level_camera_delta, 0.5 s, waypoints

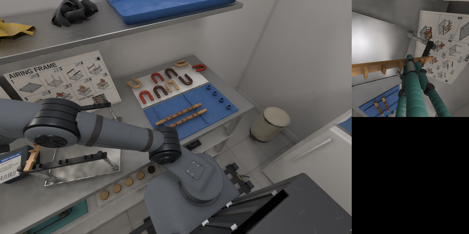R -518 470 294, -11 84 54, -94 -27 23, 20. Base. Camera 668, 0 81 59, 100 0 0

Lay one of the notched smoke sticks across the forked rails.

R499514502500500500491 B500500500
